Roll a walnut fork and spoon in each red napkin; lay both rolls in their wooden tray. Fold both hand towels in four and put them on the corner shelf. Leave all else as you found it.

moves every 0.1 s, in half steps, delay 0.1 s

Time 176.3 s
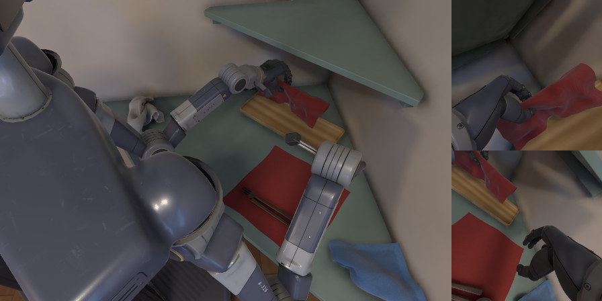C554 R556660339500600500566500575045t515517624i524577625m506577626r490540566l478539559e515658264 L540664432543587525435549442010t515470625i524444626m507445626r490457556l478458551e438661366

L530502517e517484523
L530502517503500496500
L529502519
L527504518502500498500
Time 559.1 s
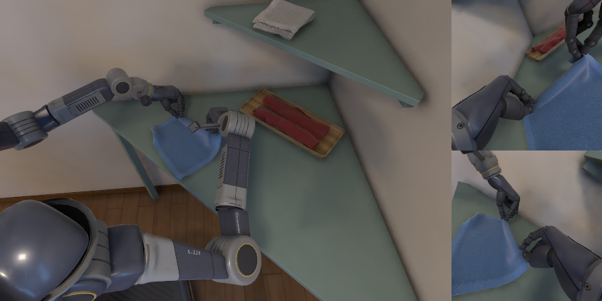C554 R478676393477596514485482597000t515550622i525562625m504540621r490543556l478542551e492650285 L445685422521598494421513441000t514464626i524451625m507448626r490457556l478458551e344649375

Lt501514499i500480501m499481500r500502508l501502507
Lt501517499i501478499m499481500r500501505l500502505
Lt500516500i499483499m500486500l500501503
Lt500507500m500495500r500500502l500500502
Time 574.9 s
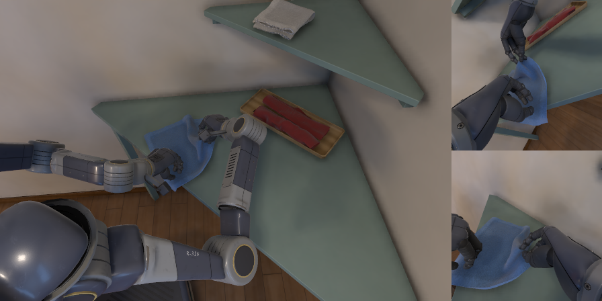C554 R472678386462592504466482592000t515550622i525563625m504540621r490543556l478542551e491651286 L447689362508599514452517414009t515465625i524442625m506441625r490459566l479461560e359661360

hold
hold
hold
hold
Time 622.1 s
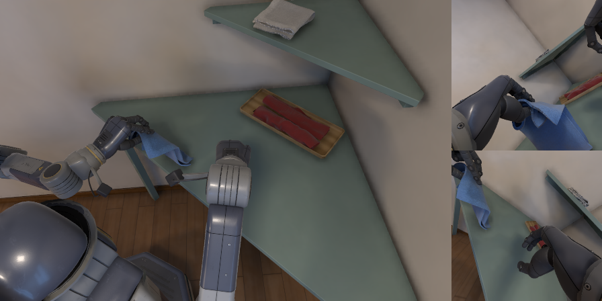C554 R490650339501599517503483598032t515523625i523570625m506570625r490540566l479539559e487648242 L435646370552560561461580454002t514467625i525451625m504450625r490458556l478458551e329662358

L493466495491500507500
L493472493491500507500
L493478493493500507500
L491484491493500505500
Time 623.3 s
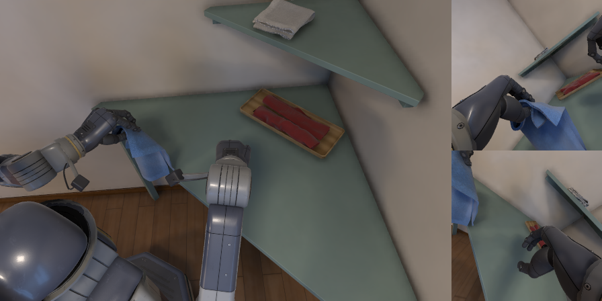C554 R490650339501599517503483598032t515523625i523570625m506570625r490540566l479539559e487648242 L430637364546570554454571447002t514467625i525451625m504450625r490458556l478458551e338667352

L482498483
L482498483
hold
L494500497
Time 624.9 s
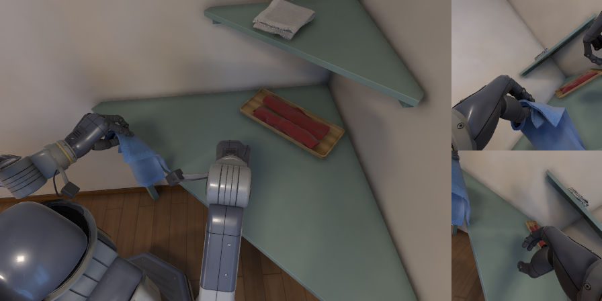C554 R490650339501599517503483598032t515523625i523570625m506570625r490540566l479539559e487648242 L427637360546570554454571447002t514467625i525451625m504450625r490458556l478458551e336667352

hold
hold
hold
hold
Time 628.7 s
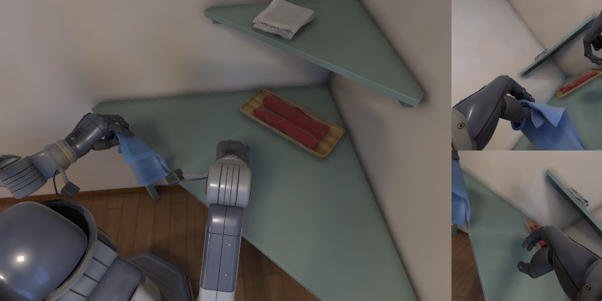C554 R490650339501599517503483598032t515523625i523570625m506570625r490540566l479539559e487648242 L427637360546570554454571447002t514467625i525451625m504450625r490458556l478458551e336667352

L491500491491510509500
L489500490488512510500
L489502492488510510500
L491504493488512510500
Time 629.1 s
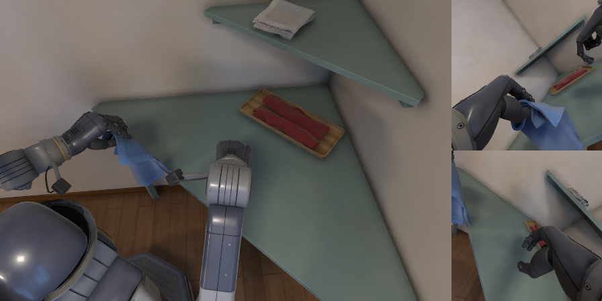C554 R490650339501599517503483598032t515523625i523570625m506570625r490540566l479539559e487648242 L425638359545576548448565446002t514467625i525451625m504450625r490458556l478458551e337667351

L493504495490512511500
L494504497490510511500
L494506497490510511500
L496510497493510509500
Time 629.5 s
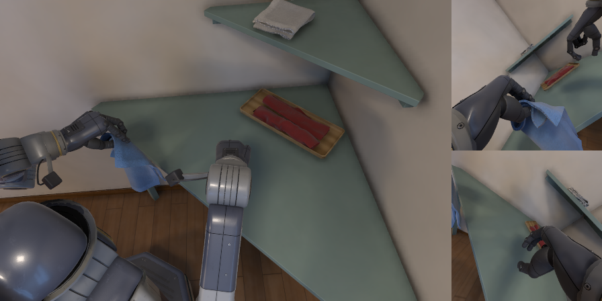C554 R490650339501599517503483598032t515523625i523570625m506570625r490540566l479539559e487648242 L424639357542583536437555445002t515467625i525451625m504450625r490458556l478458551e338667351

L498514500493508507500
L498518502495508507500
L498522502497508506500
L498526502495508505500
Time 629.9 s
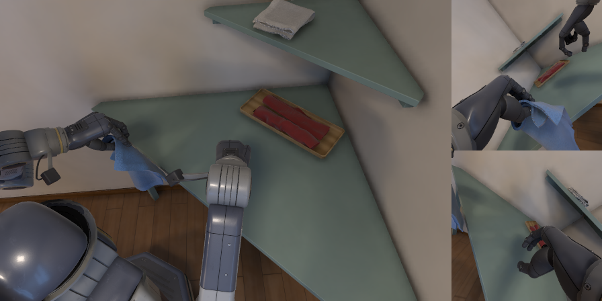C554 R490650339501599517503483598032t515523625i523570625m506570625r490540566l479539559e487648242 L424643357539587530430549448002t515467625i525451625m504450624r490458556l478458551e336667351

L498526500495508505500
L498524500495508505500
L498522502495508505500
L500516502495510505500
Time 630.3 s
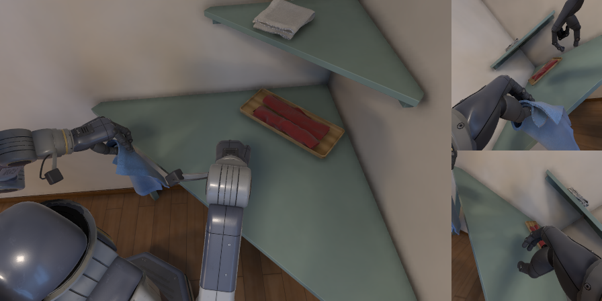C554 R490650339501599517503483598032t515523625i523570625m506570625r490540566l479539559e487648242 L424648357537590525426545450002t515467625i525451625m504450624r490458556l478458551e330667349

L500512502497508506500
L501506504499504504500
L505502507500502502500
L511502510
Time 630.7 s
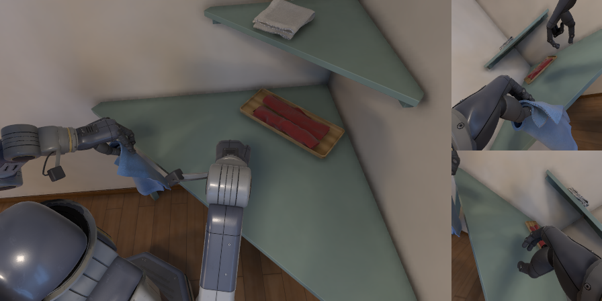C554 R490650339501599517503483598032t515523625i523570625m506570625r490540566l479539559e487648242 L425651359535591521422541453002t515467625i525451625m504450624r490458556l478458551e328666350

L514502516
L517500521
L517498521
L517500521
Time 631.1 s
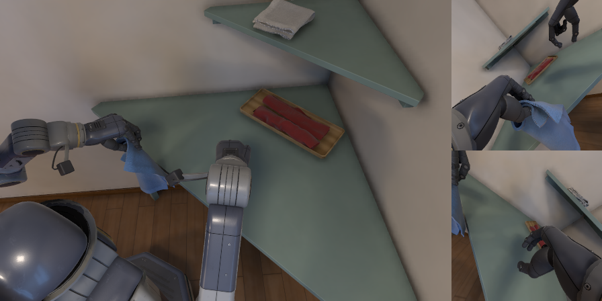C554 R490650339501599517503483598032t515523625i523570625m506570625r490540566l479539559e487648242 L428652363534592521421540453002t515467625i525451625m504450624r490458556l478458551e330665353

L517502521
L515500519500496498500
L516500517500494498500
L514500516500494498500
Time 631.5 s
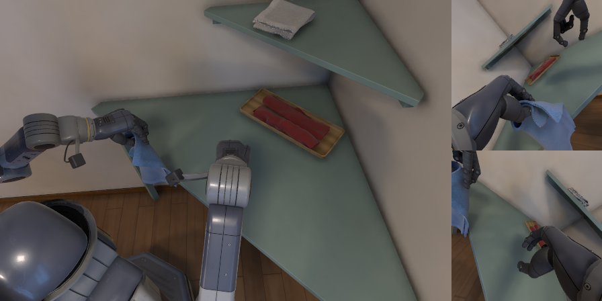C554 R490650339501599517503483598032t515523625i523570625m506570625r490540566l479539559e487648242 L432652367535591521422541452002t515467625i525451625m504450624r490458556l478458551e333664356

L513500518500494498500
L513502518502494500500e513490518
L514502516502494500500
L514500516500492498500
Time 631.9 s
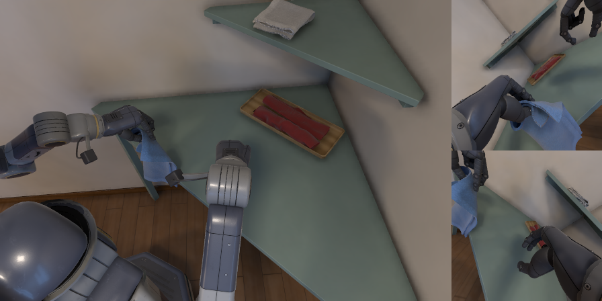C554 R490650339501599517503483598032t515523625i523570625m506570625r490540566l479539559e487648242 L436653371534591523425541449002t515467625i525451625m504450624r490458556l478458551e336663359

L516500517500492498500
L516502517500494500500
L514502516500494498500
L507500509
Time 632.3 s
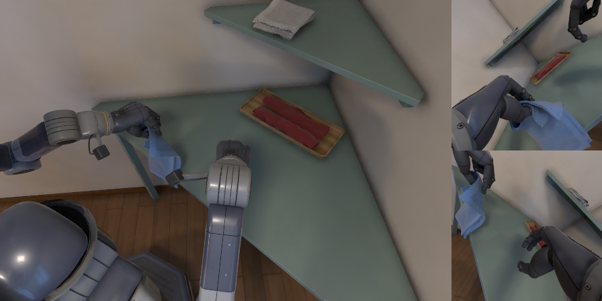C554 R490650339501599517503483598032t515523625i523570625m506570625r490540566l479539559e487648242 L440653375533591525428541445002t515467625i525451625m504450624r490458556l478458551e339662361

hold
hold
hold
hold
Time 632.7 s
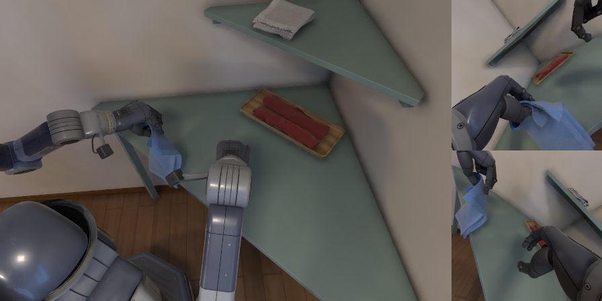C554 R490650339501599517503483598032t515523625i523570625m506570625r490540566l479539559e487648242 L441653376534591526429542444002t515467625i525451625m504450624r490458556l478458551e340662361

hold
L505502509502496500500
L513506518502494500500
L517508521502494498500
L515508519503494496500
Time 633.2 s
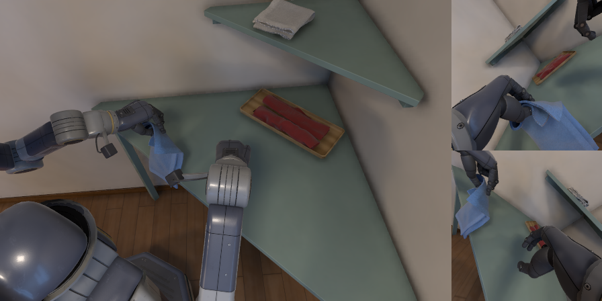C554 R490650339501599517503483598032t515523625i523570625m506570625r490540566l479539559e487648242 L442654378533591527430543443002t515467625i525451625m504450624r490458556l478458551e341661362

L513510518502492498500
L514512516502492498500
L512512514503492496500
L512514514503494496500
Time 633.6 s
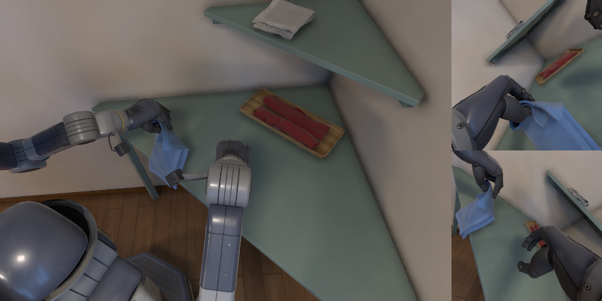C554 R490650339501599517503483598032t515523625i523570625m506570625r490540566l479539559e487648242 L445656382532590530433544440002t514467625i525451625m504450625r490458556l478458551e344661362

L510514514502494498500e506498503
L510514514502492498500e506498503
L508516511503494496500
L509518509503496496500
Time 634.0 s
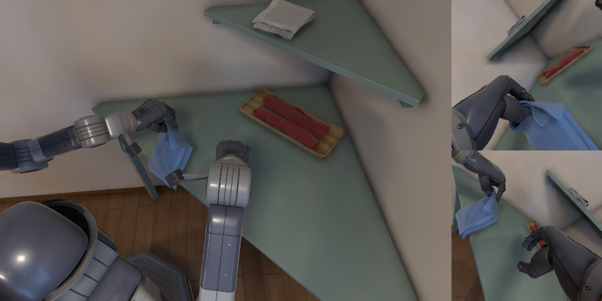C554 R490650339501599517503483598032t515523625i523570625m506570625r490540566l479539559e487648242 L449660386532588534438547437002t514467625i525451625m504450625r490458556l478458551e345661362

L508518511505496497500
L508520511505496497500
L507522509503496496500
L505524507503496496500
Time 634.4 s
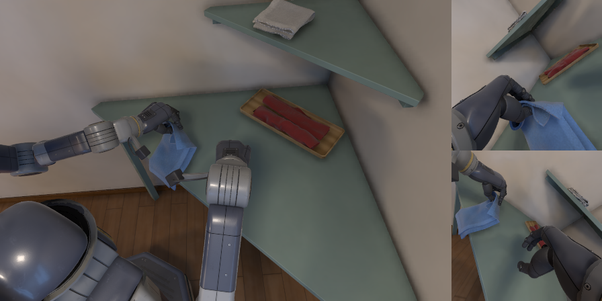C554 R490650339501599517503483598032t515523625i523570625m506570625r490540566l479539559e487648242 L451664389533587537441550437002t514467625i525451625m504450625r490458556l478458551e345663359

L505526507503496496500
L505528507503496496500
L505528507505496497500
L503528505505498497500e497506491
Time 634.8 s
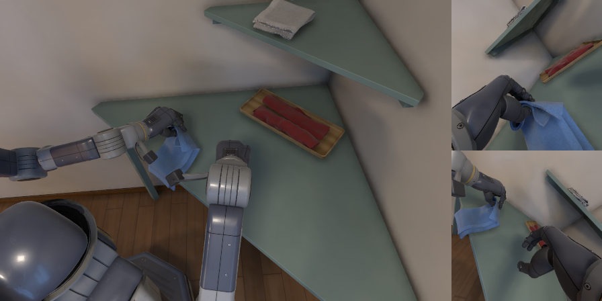C554 R490650339501599517503483598032t515523625i523570625m506570625r490540566l479539559e487648242 L453670391534585540444552436002t514467625i525451625m504450625r490458556l478458551e345665356

L500516502
L498504502
hold
hold
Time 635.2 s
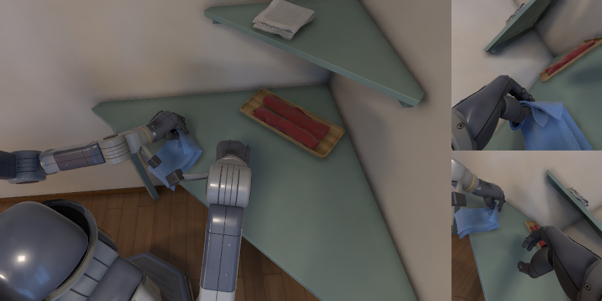C554 R490650339501599517503483598032t515523625i523570625m506570625r490540566l479539559e487648242 L454674392535584542445554436002t514467625i525451625m504450625r490458556l478458551e345666355

hold
hold
hold
L498498502
hold
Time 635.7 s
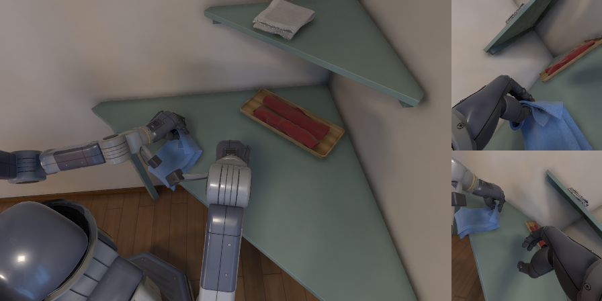C554 R490650339501599517503483598032t515523625i523570625m506570625r490540566l479539559e487648242 L454674392535584542445554436002t514467625i525451625m504450625r490458556l478458551e345666355

hold
L496498499
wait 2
L490500488507498495500
L483500477512498488500
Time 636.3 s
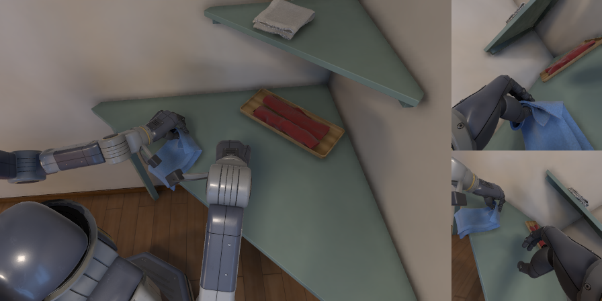C554 R490650339501599517503483598032t515523625i523570625m506570625r490540566l479539559e487648242 L454674392535584542445554436002t514467625i525451625m504450625r490458556l478458551e345666355

L480500473514500486500
L478502474514500486500
L478502474514500486500e471520427
L480502475514500486500e475516427
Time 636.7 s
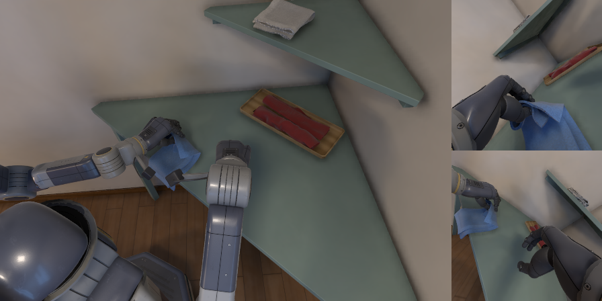C554 R490650339501599517503483598032t515523625i523570625m506570625r490540566l479539559e487648242 L450674387542576550451565442002t514467625i525451625m504450625r490458556l478458551e339671342

L479500477516500488500e473508453
L479500477516500488500e467496503
L477504476514500488500e464486535
L475508476512500490500
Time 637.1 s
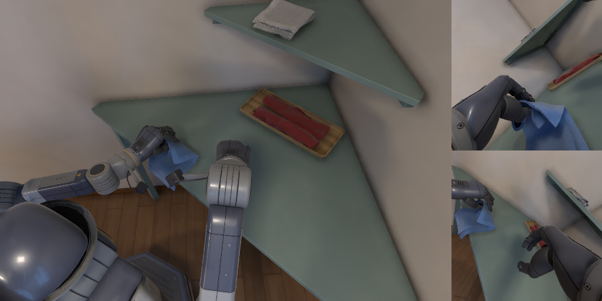C554 R490650339501599517503483598032t515523625i523570625m506570625r490540566l479539559e487648242 L447673382549565558458576450002t514466625i525451625m504449625r490458556l478458551e332673334

L475510476512500490500
L476510474512500490500
L478512474512500490500
L479514477512500490500
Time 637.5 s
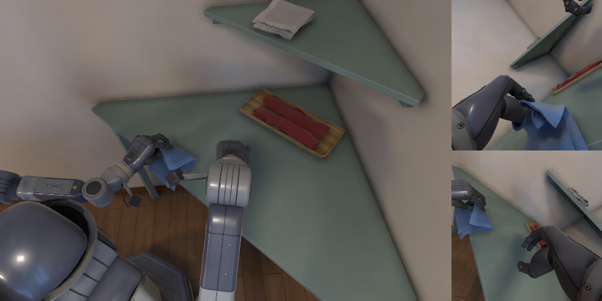C554 R490650339501599517503483598032t515523625i523570625m506570625r490540566l479539559e487648242 L443675378553556563464583457001t514466625i525451625m504449625r490458556l478458551e326669342

L479516478512498490500
L481514479512500490500
L485514481512500490500
L484514485509500491500
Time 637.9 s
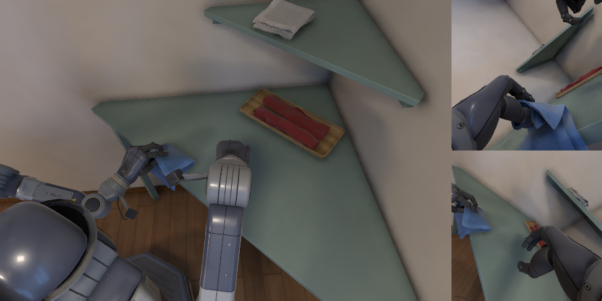C554 R490650339501599517503483598032t515523625i523570625m506570625r490540566l479539559e487648242 L438678372558545568471590466001t514466625i525451625m504449625r490458556l478458551e325667346

L486516486509500491500
L486516488511500492500
L488516488509500491500
L489516490509500491500
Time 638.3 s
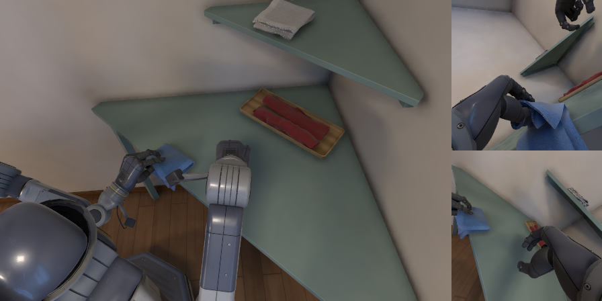C554 R490650339501599517503483598032t515523625i523570625m506570625r490540566l479539559e487648242 L435681369561535572478594473001t514466625i525450626m504449625r490458556l478458551e326667347

L493510493
hold
hold
hold
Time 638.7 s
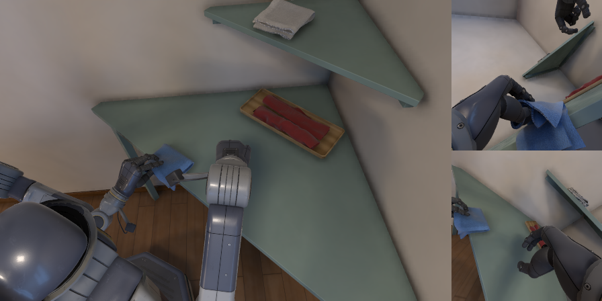C554 R490650339501599517503483598032t515523625i523570625m506570625r490540566l479539559e487648242 L434683368562529573481596477001t514466625i525450626m504449625r490458556l478458551e327667347

hold
L496504501502500498500
L494510501505498497500
L494512499505498495500e504506486
L496512499505500497500e504506486
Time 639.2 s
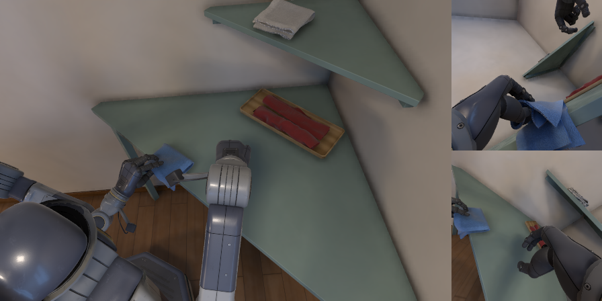C554 R490650339501599517503483598032t515523625i523570625m506570625r490540566l479539559e487648242 L434684368562528574482596479001t514466625i525450626m504449625r490458556l478458551e327668346

L494510501505498497500
L494510501505498497500
L494512499505500497500
L494512499505500497500
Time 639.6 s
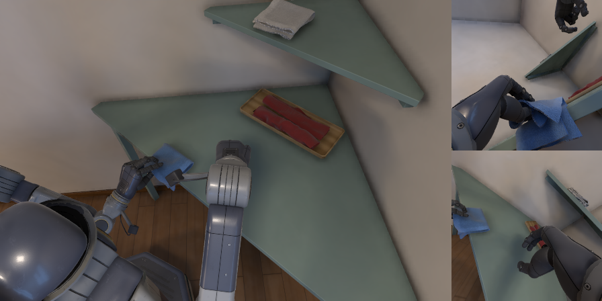C554 R490650339501599517503483598032t515523625i523570625m506570625r490540566l479539559e487648242 L433687369562524575485597482001t514466625i525450626m504449625r490458556l478458551e328669344

L494512501505498495500
L496510499t503476491r500499500
L496506499502500498500t503482494i497505498m502505497r500500502l500501501
Lt502494498i499495500m502496499r500501504l501502505
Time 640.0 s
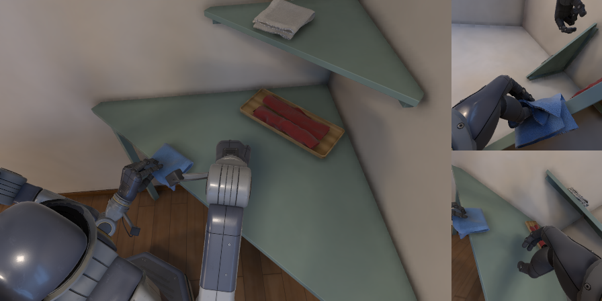C554 R490650339501599517503483598032t515523625i523570625m506570625r490540566l479539559e487648242 L432690369562520576488598485001t514466625i525450626m504449625r490458556l478458551e330670342

Lt501503499i499491499m502489500r500501506
Lt501505499i499490499m501488500r500501504l501501507
Li498489499m501490500
Li499492500m501496500r500500502
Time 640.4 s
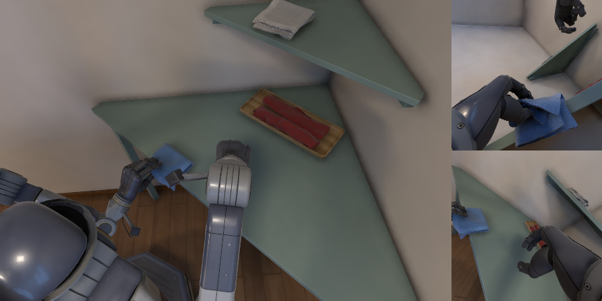C554 R490650339501599517503483598032t515523625i523570625m506570625r490540566l479539559e487648242 L432690369562519576488598486009t515466624i524444625m506442625r490458561l479460556e330670342

Li500497500m501500500r500500502l500500501
Li501501500m500502500r500500502
Lr500500502
Lt500499500
Lr500501501
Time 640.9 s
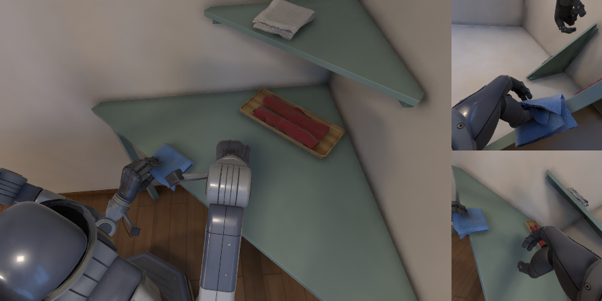C554 R490650339501599517503483598032t515523625i523570625m506570625r490540566l479539559e487648242 L432690369562519576488598485019t515470624i524436625m507437625r490459565l478461559e330670342

Lr500501501
L495500493
L490500488502500498500
L486502486503500496500i499499500
L486502486t500496499i499501500m500502499r500500499l501500499
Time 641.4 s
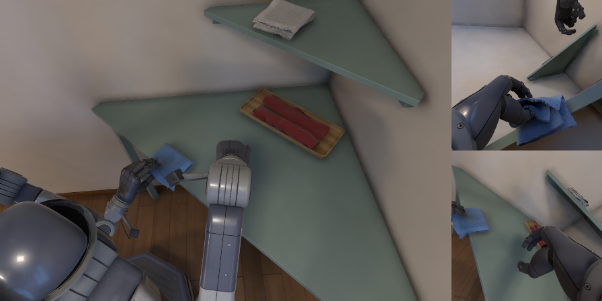C554 R490650339501599517503483598032t515523625i523570625m506570625r490540566l479539559e487648242 L431690367562518576489598486018t515470624i524437625m507437625r490460566l478461559e330670342

L488502486502500498500t500492498i499503499m500504498r500500497l501500497
L488502488
L491500493502500498500t500503501i500499501m500498501r500500501l500500501
L496498497i501498501l500500502
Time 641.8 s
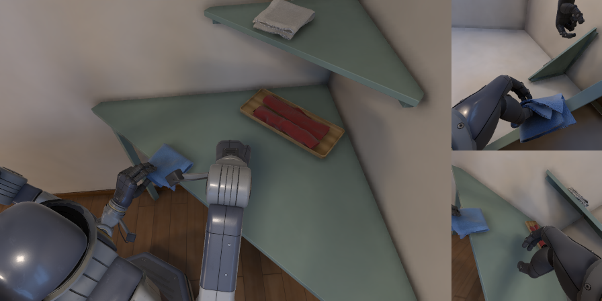C554 R490650339501599517503483598032t515523625i523570625m506570625r490540566l479539559e487648242 L429691365562516576490599487009t515464623i523439624m507440623r490460563l479461557e330670343

hold
Lr500500501l500500501
hold
hold
L498500498
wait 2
L498500500
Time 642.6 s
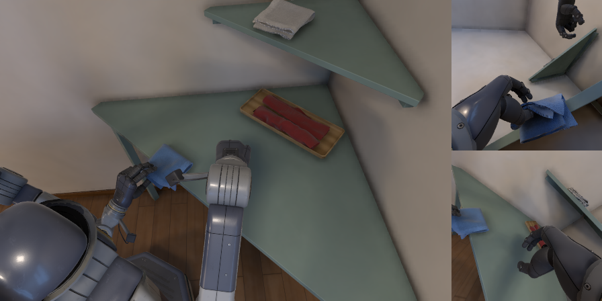C554 R490650339501599517503483598032t515523625i523570625m506570625r490540566l479539559e487648242 L429690364562515577490599488018t515469624i524437625m507437625r490460566l478461559e330670342

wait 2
L498500498t500504500i500496500m500496500
Lt500512500i500488500m500488500
L498500498502500498500t500520500i500480500m500480500
L496500497t500525500i500476500m500477500
L496500497m500483500
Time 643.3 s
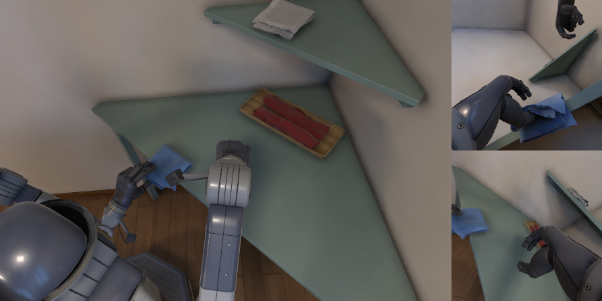C554 R490650339501599517503483598032t515523625i523570625m506570625r490540566l479539559e487648242 L429691364562515577491599489039t515479624i524426625m507426625r490460566l478461559e330670342

L496500497500500498500
L498502498
L498502498502500498500t500501500
L496502497
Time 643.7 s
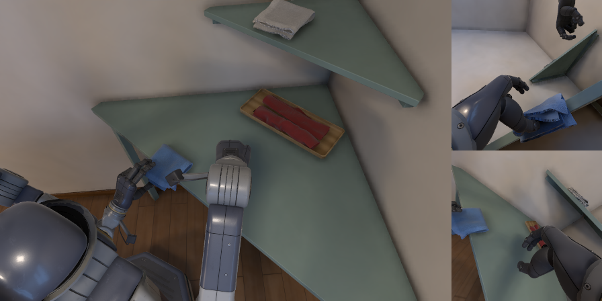C554 R490650339501599517503483598032t515523625i523570625m506570625r490540566l479539559e487648242 L428691364563514577492599489074t515498624i524409625m507409625r490460566l478461559e331670341

L496502497502500498500
L498502498
L498502498
L496502497502500498500
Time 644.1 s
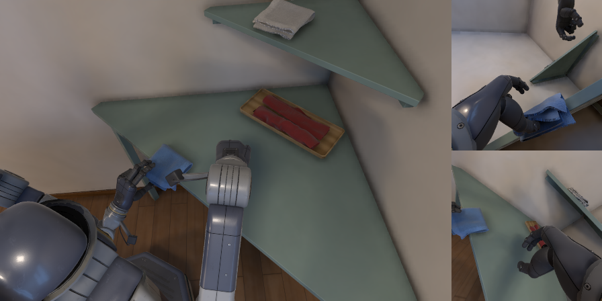C554 R490650339501599517503483598032t515523625i523570625m506570625r490540566l479539559e487648242 L428692363563512577492599491074t515498624i524409625m507409625r490460566l478461559e331670341

L497502495
L499504496
L498506498
L496506497
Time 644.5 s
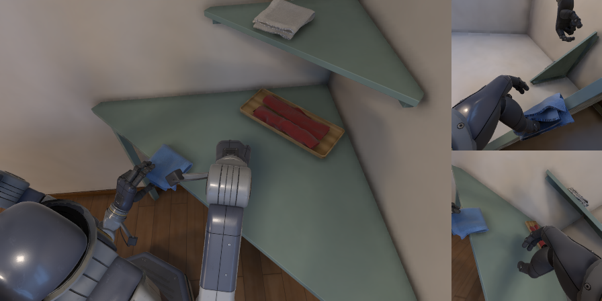C554 R490650339501599517503483598032t515523625i523570625m506570625r490540566l479539559e487648242 L428693363563511577493599492074t515498624i524409625m507409625r490460566l478461559e332671340

L496508497500500498500
L496510497
L496512497
L496512497502500500500
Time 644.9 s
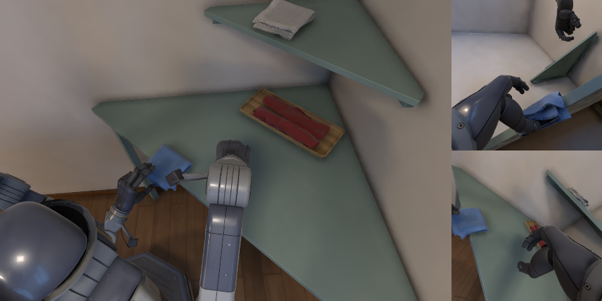C554 R490650339501599517503483598032t515523625i523570625m506570625r490540566l479539559e487648242 L428694362563510577494599492074t515498624i524409625m507409625r490460566l478461559e333671338

L498514498
L499514496e506508475
L497516495500500498500e506508473
L496516497
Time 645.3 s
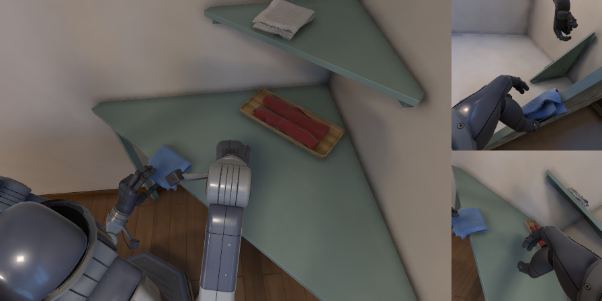C554 R490650339501599517503483598032t515523625i523570625m506570625r490540566l479539559e487648242 L428698362563510577494600493074t515498624i524409625m507409625r490460566l478461559e334672335

L498514498
L498508500
hold
hold
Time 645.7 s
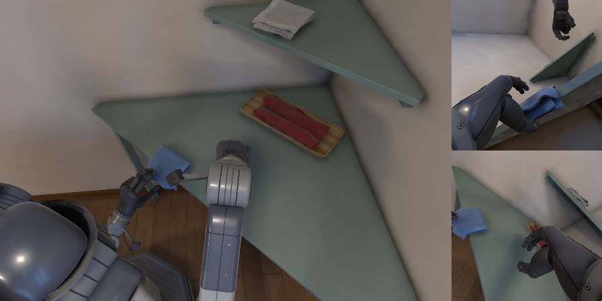C554 R490650339501599517503483598032t515523625i523570625m506570625r490540566l479539559e487648242 L428701362563509577494600493074t515498624i524409625m507409625r490460566l478461559e335673331

hold
L496500499
hold
L498500500
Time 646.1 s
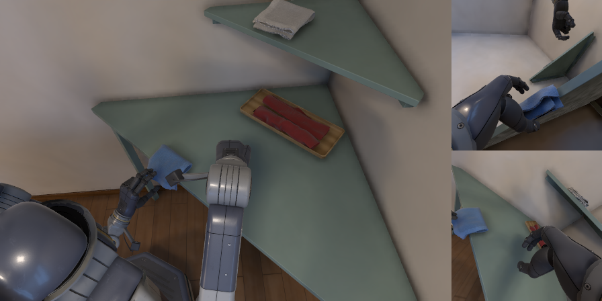C554 R490650339501599517503483598032t515523625i523570625m506570625r490540566l479539559e487648242 L427701362563509577494600493074t515498624i524409625m507409625r490460566l478461559e335673331

hold
hold
Lt500503500i500497500m500497500
L500500500
L504500503t500502500
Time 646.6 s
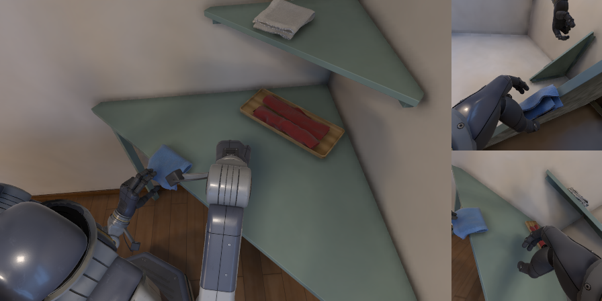C554 R490650339501599517503483598032t515523625i523570625m506570625r490540566l479539559e487648242 L428701362563509577494600493075t515499624i524408625m507409625r490460566l478461559e336673331

L505500505
L507500507502498500500
L507498507
L507498507
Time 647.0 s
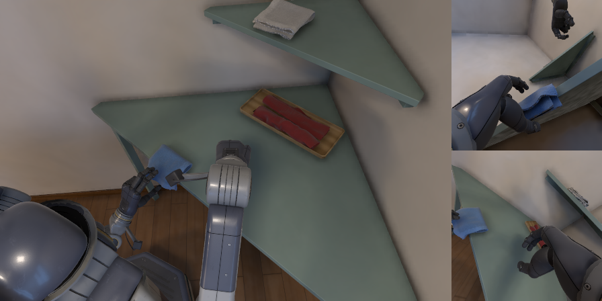C554 R490650339501599517503483598032t515523625i523570625m506570625r490540566l479539559e487648242 L429701363563509578494600493080t515501624i524406625m507406625r490460566l478461559e337674328

L505498509
L505500507
L505498507e508502463
L505498507e509502455
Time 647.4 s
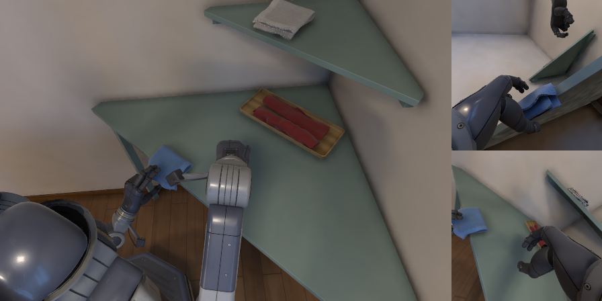C554 R490650339501599517503483598032t515523625i523570625m506570625r490540566l479539559e487648242 L431701365562509578494600494080t515501624i524406625m507406625r490460566l478461559e338675323

L503500509e513502457
L503500507
L505500507
L507500509
